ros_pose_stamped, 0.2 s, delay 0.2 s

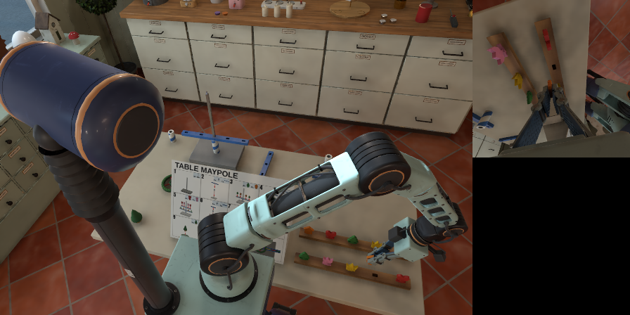R 261 -383 88, 0 40 -92, -100 -1 0, 7. Base. Camera -292 -184 1065, 64 26 -72, 29 -95 -8
pose: {position: {x: 0.2614, y: -0.3825, z: 0.0882}, orientation: {x: -0.696, y: 0.689, z: 0.144, w: 0.144}}
gripper: {position: 0.0069}
base: {forward: 0.0000, left: 0.0000, turn_left: 0.000}

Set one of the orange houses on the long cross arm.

pose: {position: {x: 0.3283, y: -0.3110, z: 0.1208}, orientation: {x: -0.696, y: 0.688, z: 0.146, w: 0.145}}
gripper: {position: 0.0000}
